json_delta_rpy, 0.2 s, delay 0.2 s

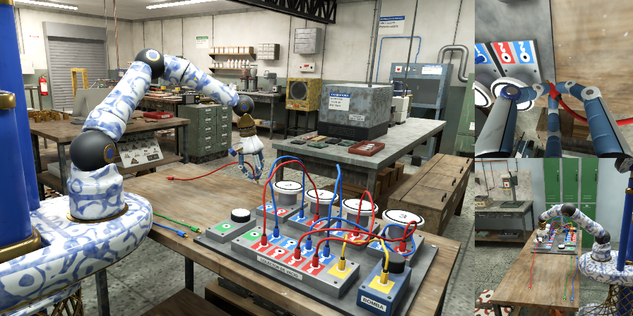R 568 -156 985, 14 -16 -98, 54 84 -6, 10, tips 0 -15 143, 11 5 144, -10 5 144. Base. Camera -357 -847 1363, 74 62 -26, 65 -76 3

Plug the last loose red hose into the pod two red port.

{"arm": {"position": {"x": -15.1, "y": -18.6, "z": 0.5}, "rotation": {"roll": 7.3, "pitch": -4.1, "yaw": -7.2}, "grip": 0.06}}
